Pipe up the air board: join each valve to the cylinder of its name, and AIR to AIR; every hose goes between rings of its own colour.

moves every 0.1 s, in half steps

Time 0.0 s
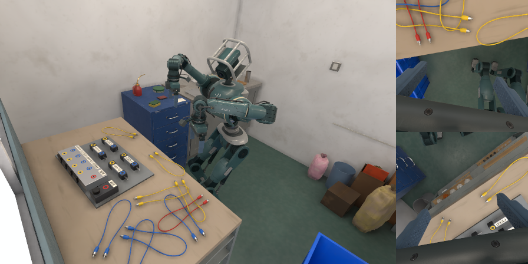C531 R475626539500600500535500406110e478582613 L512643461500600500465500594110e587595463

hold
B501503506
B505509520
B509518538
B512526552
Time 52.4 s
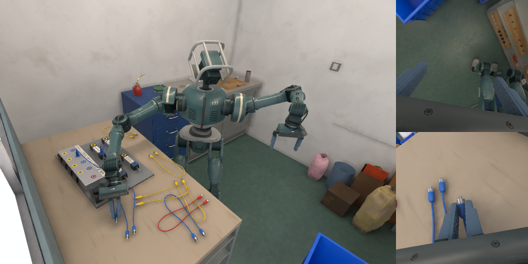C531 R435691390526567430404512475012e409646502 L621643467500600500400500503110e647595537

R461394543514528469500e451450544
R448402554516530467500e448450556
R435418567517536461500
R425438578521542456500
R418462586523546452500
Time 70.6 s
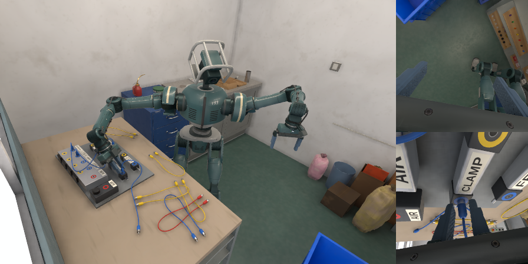C531 R421688454554583485527500596024e388635537 L621643467500600500400500503110e647595537

R488472503496496500500
R482458503494494502500
R476446504490494503500
R480444497486490505516
R497444480475480510500
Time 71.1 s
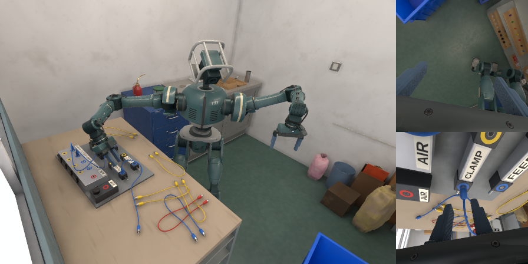C531 R416675454552583481520510597034e388633540 L621643467500600500400500503110e647595537

R519448457463468519500
R539452435450456526500
R552460420442450530500
R556470414440448534500
R556484414443448538500
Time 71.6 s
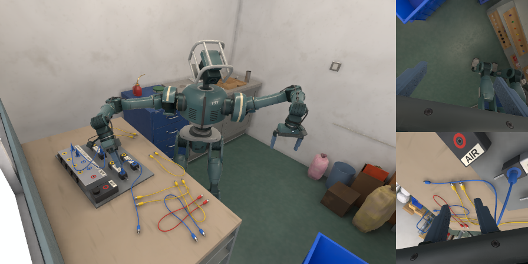C531 R427665435543582462473552581040e390633531 L621643467500600500400500503110e647595537

R556494416443448540500
R556502414443450544500
R556514414445452548500
R556530416447452550500e528514448
R554546416450454554500
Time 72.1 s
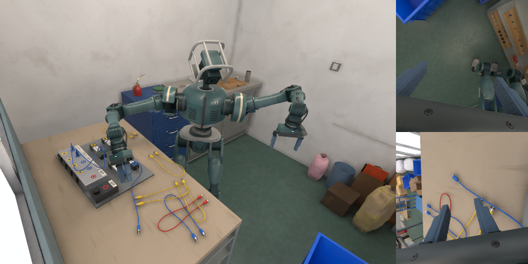C531 R442669413533574441423557528040e396637517 L621643467500600500400500503110e647595537

R554558414450456556500
R554568414452458560500
R552574418456462559500
R547574426460466557500
R536568439467472547500
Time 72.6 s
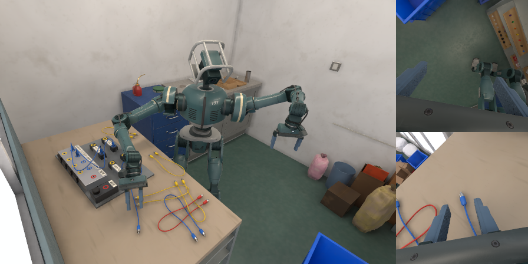C531 R456685392522560424403512481040e408645503 L621643467500600500400500503110e647595537

R519556459478482532500
R506540477489492517500
R499520492
R498508498
hold
hold
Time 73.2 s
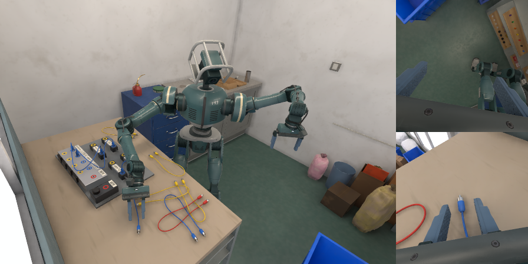C531 R457692388521557421403500475040e413649499 L621643467500600500400500503110e647595537

R507512485500502500485
R512524473
R516532471
R511532479
R505528490502502500500
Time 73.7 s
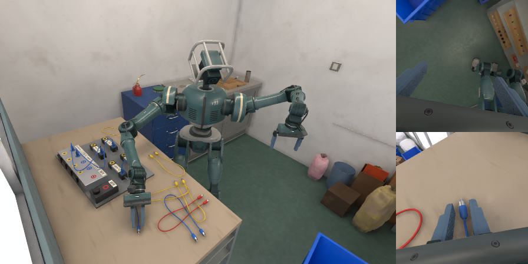C531 R460697383520557420403500476025e419652495 L621643467500600500400500503110e647595537

R502524496
R500518500
R500518500500500500475
hold
hold
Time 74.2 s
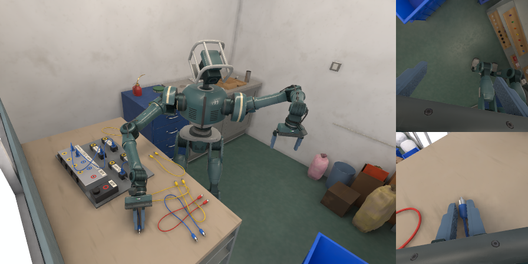C531 R461699383521556420403501476013e421654494 L621643468499600499400499503110e647595537

hold
hold
hold
R492498499506506498500
R490474503507512487500e488482501
R479442518510520473500
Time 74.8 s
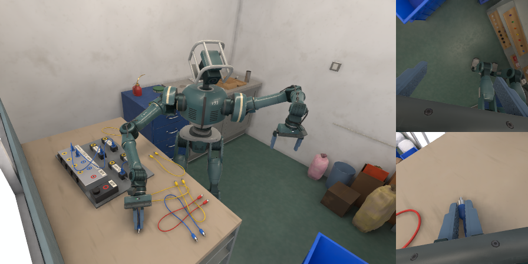C531 R460698383520558421402505480012e420652494 L621643467500600500400500503110e647595537

R467418537513526461500
R444418554519532453500
R429428565522536450500
R419434572524540448500
R417434574524542448500
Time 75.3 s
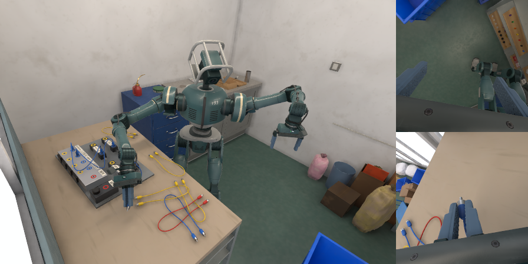C531 R446679396521562425411544512012e404646507 L621643467499600500400499503110e647595537

R415436574524542448500
R415442574524542450500
R411452579526546448500
R408464581528550446500
R406482583528552446500
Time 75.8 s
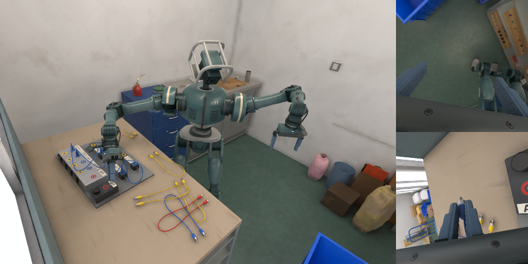C531 R423665416522569431452569554012e392638526 L621643467499600500400499503110e647595537

R404496585528554446500
R402502585528554448500
R402500585528556448500
R404502583528556450500
R404504585531558452500
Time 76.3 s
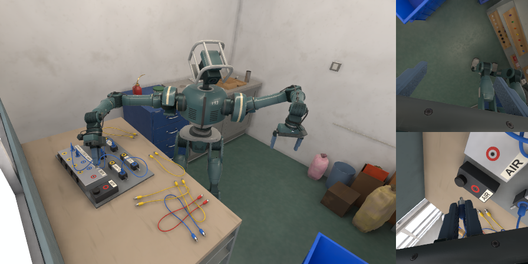C531 R398665438523575438519559578012e386631548 L621643467499600500400499503110e647595537

R404506585531558454500
R404510585531558454500
R404518583529558456500
R407528579527558458500e501490536
R425546566525552464500
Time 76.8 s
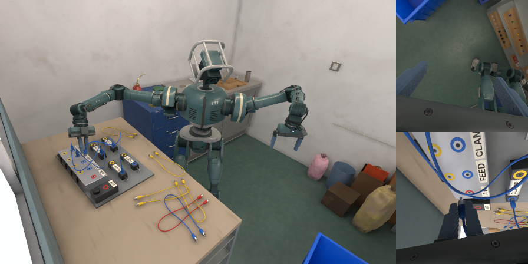C531 R373668460524581446575520563012e387625561 L621643467499600500400499503110e647595537

R445558548522544470500
R468558528517530481500
R487544511507518489500
R498524502
R500508500502502500500
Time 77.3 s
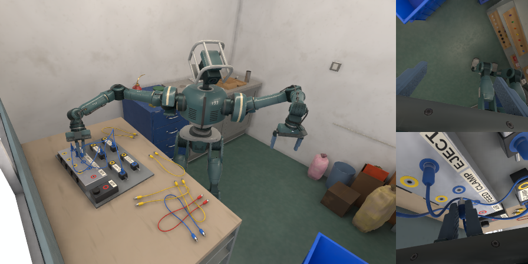C531 R366680467525582449590500543012e387625561 L621643467499600500400499503110e647595537

hold
hold
hold
hold
hold
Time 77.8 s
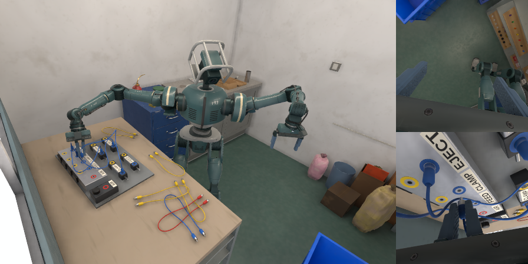C531 R366680467524583450590500543012e387625561 L621643467500600500400500503110e647595537

R500508498
R500518498498500500500
R500520498
R500518498
R500516498
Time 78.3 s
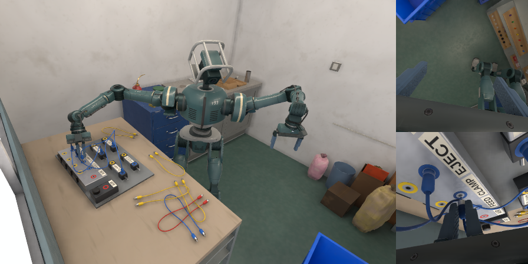C531 R366684467524583449590500543012e387625561 L621643467500600500400500503110e647595537

R500518500
R502522502
R502530502
R502540500
R500550500
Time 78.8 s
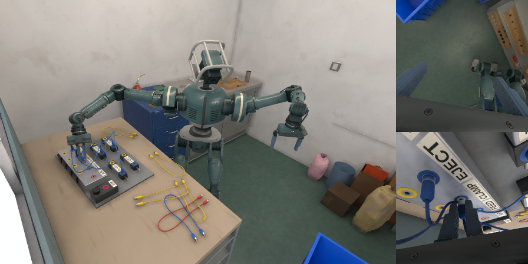C531 R366686467524581446590501543012e387625561 L621643468499600499400499503110e647595537

R500550500
hold
hold
R502528500
R502514500
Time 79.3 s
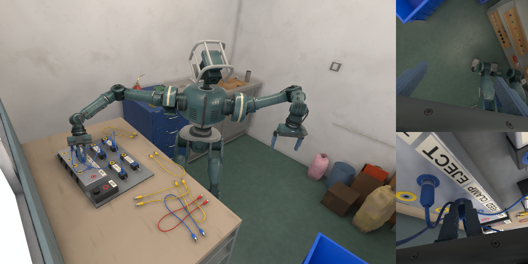C531 R366687467524581446590501543012e387626560 L621643468499600499400499503110e647595537

R502504500508498501500
R502496500
R502494500
hold
hold
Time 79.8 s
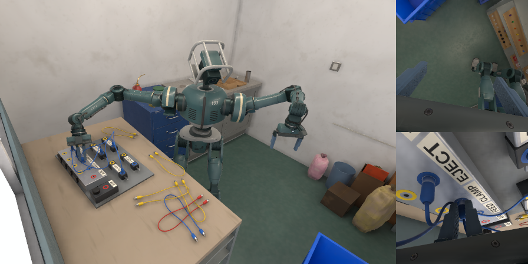C531 R366687466524583450590500544012e387626560 L621643467500600500400500503110e647595537

hold
R500498500500500500500
hold
hold
hold
R500500500
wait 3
R500500500500500500512
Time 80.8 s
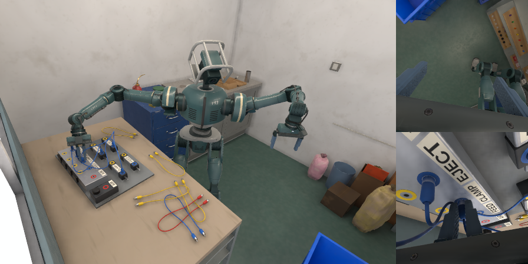C531 R366687466524583450590500544013e386626560 L621643467500600500400500503110e647595537

hold
hold
hold
hold
R500498502
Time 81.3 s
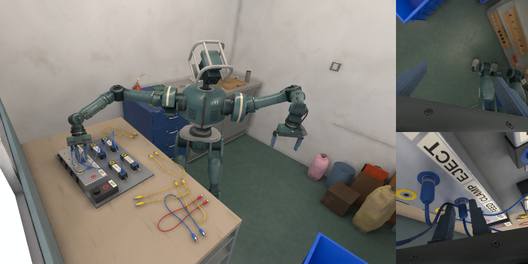C531 R366687466524583450590500544024e386626560 L621643467499600500400500503110e647595537

R500494502
R498482506
R495470512
R491456519
R489446521
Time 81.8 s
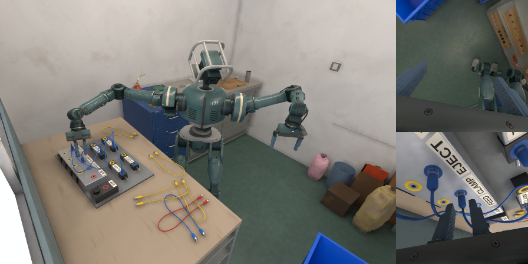C531 R364679469524583450590501544024e387624562 L621643467499600500400500503110e647595537

R489440521
R491436519498498500516
R495440512
R498450504500500500500
R500468500
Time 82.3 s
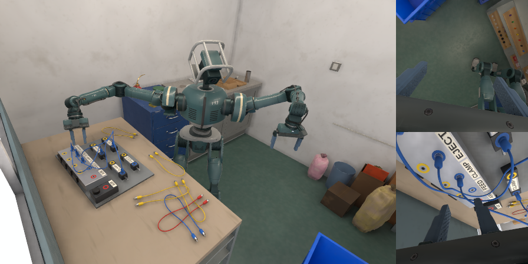C531 R363665472524583449590501544040e387622566 L621643467500600500400500503110e647595537

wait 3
R500500500
hold
hold
B499499500
B495495500
B488488500
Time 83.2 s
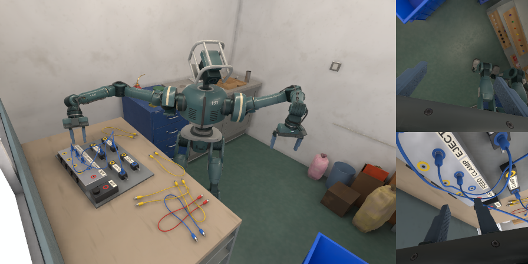C531 R362664473524583450590501544040e387622566 L620643468499600500400499503110e646595538

B480479500
B473472499
B469468499
B468468499
B470470500
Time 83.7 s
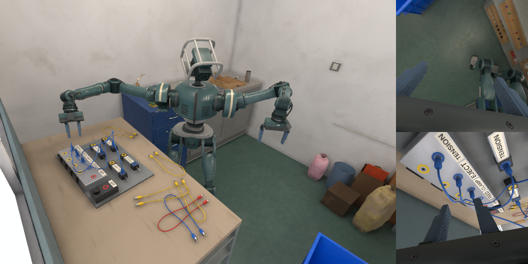C531 R349664487524583449590501544040e373622580 L607643482500600500400500503110e633595551

B475474500
B482481500
B490490500
hold
hold
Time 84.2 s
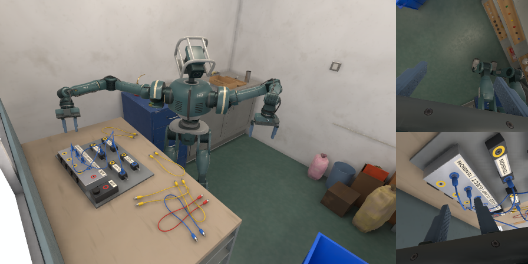C531 R340664496524583449590501544040e365622589 L598643491500600499400500503110e624595560

hold
hold
hold
hold
hold
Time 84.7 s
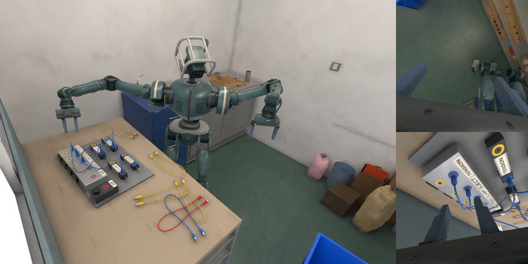C531 R341664496524583449590501544040e366622589 L599643490499600500400499503110e625595560

R502500502496484506500
R507500508493468513500
R522502522487448519500
R535502538482434525500
R546502549478426528500
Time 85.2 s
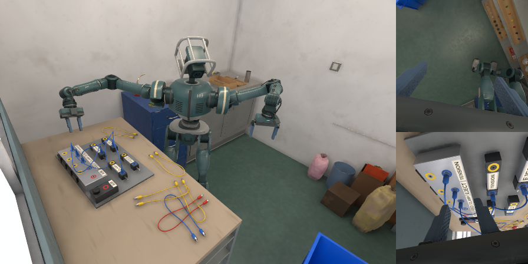C531 R346664501531582452564519574040e366621592 L599643490499600500400500503110e625595560

R548502553476424528500
R550504555476422526500
R550502555474422526500e513502545
R550502553470424524500e513508545
R550500555468424522500e515508545
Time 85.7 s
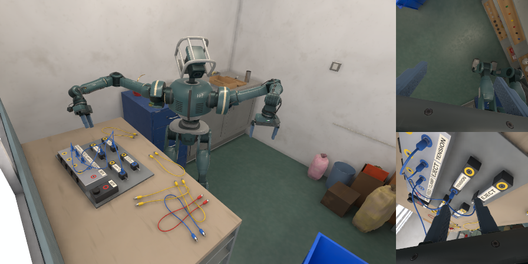C531 R359665515543580458498548588040e370619604 L599643490500600500400500503110e625595560

R550500555466424523500e517512547
R550500555463424521500
R550500555461426521500
R548502555459428519500
R550500555457428517500
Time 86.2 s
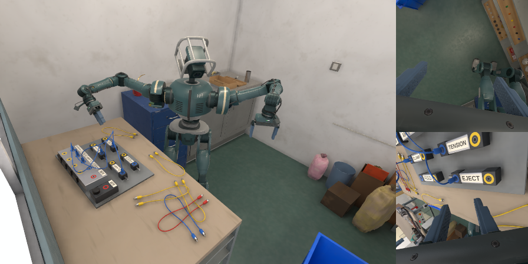C531 R372665529555575464440566546040e375623616 L599643490499600500400500503110e625595560

R550500553455428515500e521532539
R548502553453430515500e523536538
R548506555451432516500e527540538 Le500500502
R550514555449432514500e529544536
R550524555449434512500
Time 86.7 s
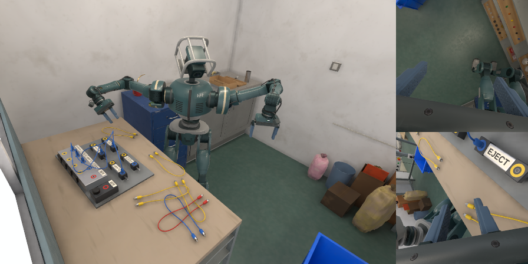C531 R385666543566569470425560473040e382632626 L599643490499600500400499503110e625595560

R548540553447434510500
R548554553445436510500
R550562553440438508500e539526535
R548568553440440508500e533490534
R546568547442444508500e520470523
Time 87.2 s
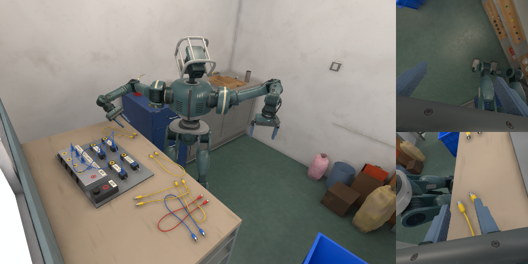C531 R398681557575561476453525415040e391640635 L599643490499600500400499503110e625595560

R541568539448450506500e509468513
R532558524460462505500e498476502
R521542509474476504500e487484489
R510522499488488501500e489490493
R504508500496496500500
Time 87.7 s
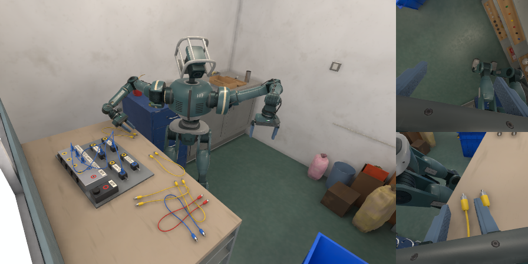C531 R404692561580557480475500403040e391635635 L599643490500600500400500503110e625595560

hold
hold
R512508495500500500485e491486493
R525518490e485476487
R529526488e479470482
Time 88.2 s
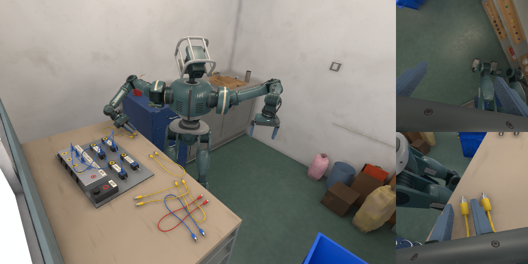C531 R408695559580557480476500403025e389632634 L599643490500600500400500503110e625595560

R523528490e481476481
R514526495
R506520500
R500516500502500502500
R498516500502500502500
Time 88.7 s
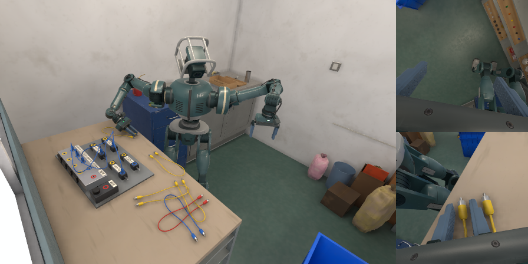C531 R410699558580557480476501403025e386629631 L599643490499600500400499503110e625595560

R498516500500500502475
hold
R498516498
hold
hold
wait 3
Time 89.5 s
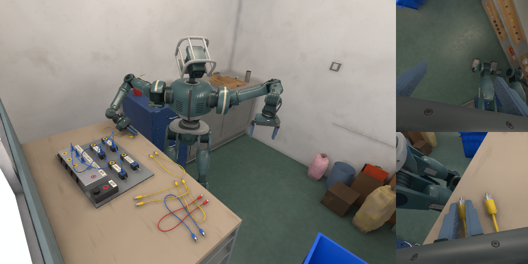C531 R410699559581556481477501403012e386630631 L599643490499600500400499503110e625595560

R498494494508508503500
R493468492518516503500
R487428483532528498500
R472400474544540495500
R457392457552550492500e499442488
